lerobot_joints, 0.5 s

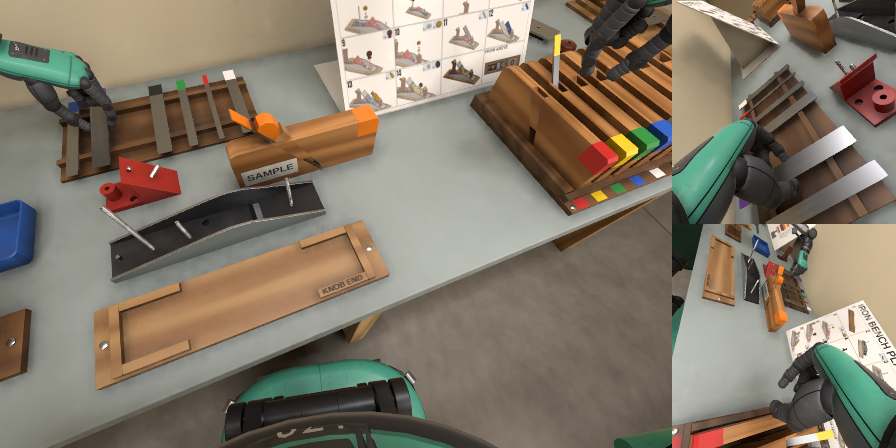R joints 76 83 -47 91 120 -88 -60, 472 -401 971, 1 0 -100, 34 94 0, 8, tips 15 30 125, 16 63 125, 6 44 74, -10 40 66, -22 39 60. L joints 79 44 -55 49 102 -84 -78, 625 334 812, 0 0 -100, -23 97 0, 12, tips 15 -28 124, 16 -65 125, 6 -44 67, -10 -41 59, -21 -40 54. Torso joints 171. Base. Camera 168 -11 1194, 47 -9 -88, -14 -99 3
{"right_j1.pos": 76.4, "right_j2.pos": 83.4, "right_j3.pos": -47.4, "right_j4.pos": 91.1, "right_j5.pos": 119.6, "right_j6.pos": -87.9, "right_j7.pos": -59.6, "right_grip.pos": 9, "right_thumb_x.pos": 14.8, "right_thumb_y.pos": 30.3, "right_thumb_z.pos": 124.5, "right_index_x.pos": 15.6, "right_index_y.pos": 63.0, "right_index_z.pos": 125.0, "right_middle_x.pos": 6.5, "right_middle_y.pos": 43.9, "right_middle_z.pos": 74.0, "right_ring_x.pos": -10.1, "right_ring_y.pos": 40.0, "right_ring_z.pos": 65.8, "right_little_x.pos": -21.6, "right_little_y.pos": 39.1, "right_little_z.pos": 59.5, "left_j1.pos": 79.1, "left_j2.pos": 44.4, "left_j3.pos": -54.8, "left_j4.pos": 49.4, "left_j5.pos": 101.8, "left_j6.pos": -84.1, "left_j7.pos": -78.5, "left_grip.pos": 13, "left_thumb_x.pos": 14.9, "left_thumb_y.pos": -27.6, "left_thumb_z.pos": 124.5, "left_index_x.pos": 15.5, "left_index_y.pos": -65.3, "left_index_z.pos": 125.5, "left_middle_x.pos": 6.1, "left_middle_y.pos": -44.3, "left_middle_z.pos": 66.6, "left_ring_x.pos": -9.5, "left_ring_y.pos": -41.0, "left_ring_z.pos": 59.1, "left_little_x.pos": -21.2, "left_little_y.pos": -40.4, "left_little_z.pos": 53.8, "t1.pos": 170.8, "forward.pos": 0.0, "left.pos": 0.0, "turn_left.pos": 0.0}

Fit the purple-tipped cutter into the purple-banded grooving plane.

{"right_j1.pos": 76.2, "right_j2.pos": 83.4, "right_j3.pos": -47.5, "right_j4.pos": 91.1, "right_j5.pos": 119.6, "right_j6.pos": -87.7, "right_j7.pos": -59.7, "right_grip.pos": 8, "right_thumb_x.pos": 14.7, "right_thumb_y.pos": 30.4, "right_thumb_z.pos": 124.5, "right_index_x.pos": 15.4, "right_index_y.pos": 63.2, "right_index_z.pos": 125.0, "right_middle_x.pos": 6.5, "right_middle_y.pos": 43.9, "right_middle_z.pos": 74.1, "right_ring_x.pos": -10.2, "right_ring_y.pos": 39.9, "right_ring_z.pos": 65.7, "right_little_x.pos": -21.7, "right_little_y.pos": 39.1, "right_little_z.pos": 59.3, "left_j1.pos": 82.3, "left_j2.pos": 55.0, "left_j3.pos": -53.1, "left_j4.pos": 76.7, "left_j5.pos": 96.1, "left_j6.pos": -77.5, "left_j7.pos": -57.2, "left_grip.pos": 0, "left_thumb_x.pos": 15.2, "left_thumb_y.pos": -34.2, "left_thumb_z.pos": 123.1, "left_index_x.pos": 16.2, "left_index_y.pos": -59.4, "left_index_z.pos": 124.1, "left_middle_x.pos": 6.1, "left_middle_y.pos": -44.4, "left_middle_z.pos": 66.3, "left_ring_x.pos": -9.6, "left_ring_y.pos": -41.2, "left_ring_z.pos": 58.5, "left_little_x.pos": -20.8, "left_little_y.pos": -40.1, "left_little_z.pos": 54.3, "t1.pos": 171.8, "forward.pos": 0.0, "left.pos": 0.0, "turn_left.pos": 0.0}
